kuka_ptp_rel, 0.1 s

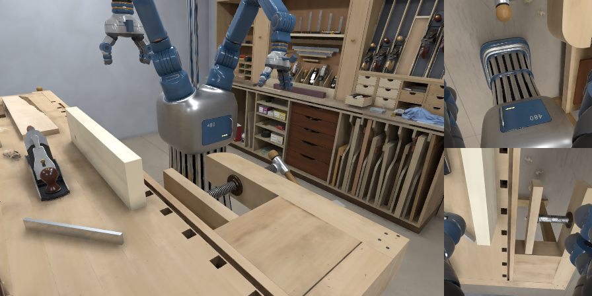R joints 32 1 1 91 -19 77 -118, 332 -473 1285, 0 -3 -100, 0 100 -3, 90, tips 0 -57 116, 15 56 117, -15 56 117. L joints -29 30 -13 98 -5 51 107, 485 33 1178, 8 -19 -98, -6 -98 18, 115, tips 0 72 116, 15 -71 117, -15 -71 117. Torso joints 298. Camera 1182 -802 1360, -71 59 -39, 63 77 1

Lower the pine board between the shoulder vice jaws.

R: PTP_REL {A1 1.72, A2 -0.14, A3 -1.84, A4 -1.01, A5 0.38, A6 -0.36, A7 -3.77}
R: GRIP(88.0)
R: SET_thumb({thumb_x 0.0, thumb_y 1.7, thumb_z 0.3})
R: SET_index({index_x 0.0, index_y -1.7, index_z 0.0})
R: SET_middle({middle_x 0.0, middle_y -1.7, middle_z 0.0})
L: PTP_REL {A1 4.57, A2 0.62, A3 1.51, A4 0.98, A5 2.57, A6 -3.76, A7 -5.32}
